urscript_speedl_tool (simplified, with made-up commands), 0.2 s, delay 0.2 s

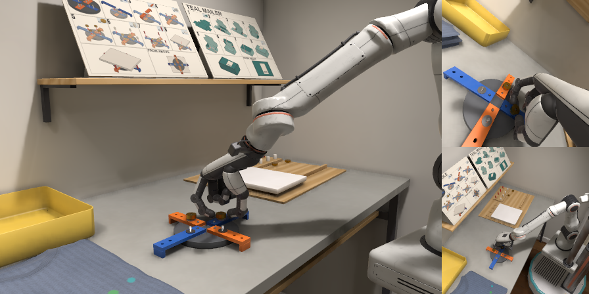R 2 333 854, 1 100 0, -74 0 67, 5, tips 8 47 155, 41 83 157, 9 62 104, -14 59 94, -30 57 84. Base. Camera 358, 0 18 98, 100 0 0

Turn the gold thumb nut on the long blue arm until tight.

speedl(in_tool([0.000, 0.000, 0.000, 0.00, 0.00, 0.00]), a=5)
rq_move(255)
set_thumb([0.005, -0.002, -0.001])
set_index([-0.005, 0.003, -0.001])
set_middle([0.000, 0.000, 0.000])
set_ring([0.000, 0.000, 0.000])
set_little([0.000, 0.000, 0.000])
set_base([0.000, 0.000, 0.00])
